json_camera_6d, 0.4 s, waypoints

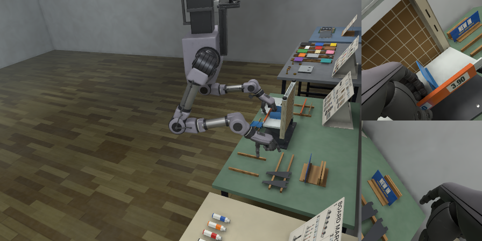R 440 162 1402, 33 90 30, 93 -24 -28, 64, tips 15 -7 124, 25 100 126, 5 43 74, -11 40 66, -27 37 59. L 599 -49 1910, 18 88 45, -84 -11 53, 26, tips 15 -27 124, 22 -68 125, 5 -67 125, -11 -40 64, -27 -38 58. Base. Camera 1095, -10 -87 -49
{"right": {"position": [0.440, 0.162, 1.402], "rotation": [0.182, -0.369, 0.911, 0.928, -0.242, -0.283], "gripper": 0.064, "thumb": [0.015, -0.007, 0.124], "index": [0.025, 0.100, 0.126], "middle": [0.005, 0.043, 0.074], "ring": [-0.011, 0.040, 0.066], "little": [-0.027, 0.037, 0.059]}, "left": {"position": [0.599, -0.049, 1.910], "rotation": [-0.515, 0.470, -0.717, -0.839, -0.105, 0.533], "gripper": 0.026, "thumb": [0.015, -0.027, 0.124], "index": [0.022, -0.068, 0.125], "middle": [0.005, -0.067, 0.125], "ring": [-0.011, -0.040, 0.064], "little": [-0.027, -0.038, 0.058]}, "base": [0.000, 0.000, 0.000]}

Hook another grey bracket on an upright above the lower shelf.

{"right": {"position": [0.440, 0.162, 1.402], "rotation": [0.182, -0.369, 0.911, 0.928, -0.242, -0.284], "gripper": 0.064, "thumb": [0.015, -0.007, 0.124], "index": [0.025, 0.100, 0.126], "middle": [0.005, 0.043, 0.074], "ring": [-0.011, 0.041, 0.066], "little": [-0.027, 0.037, 0.059]}, "left": {"position": [0.597, -0.058, 1.906], "rotation": [-0.515, 0.470, -0.717, -0.839, -0.105, 0.533], "gripper": 0.026, "thumb": [0.015, -0.026, 0.124], "index": [0.022, -0.068, 0.125], "middle": [0.005, -0.067, 0.125], "ring": [-0.011, -0.040, 0.066], "little": [-0.027, -0.038, 0.059]}, "base": [0.000, 0.000, 0.000]}
